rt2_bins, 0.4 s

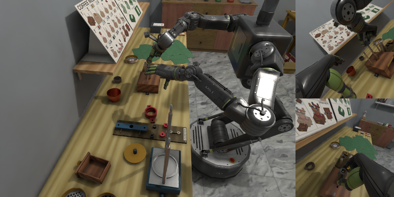R 582 -5 209, 41 2 -91, 4 -100 0, 18, tips 17 23 124, 15 68 125, 7 45 62, -10 42 56, -22 42 51. L 513 214 219, 44 -24 -87, -77 41 -50, 96, tips 15 12 123, 21 -106 124, 4 -106 125, -13 -107 122, -28 -104 102. Base. Camera 455 977 760, 11 -74 -66, -99 -14 0

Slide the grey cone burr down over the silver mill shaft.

0 128 128 103 128 128 128 246 127 128 129 128 128 128 128 128 128 128 128 128 128 128 128 128 128 128 128 128 128 0 128 128 128 128 128 128 128 128 128 128 128 128 128 128 128 128 128 128
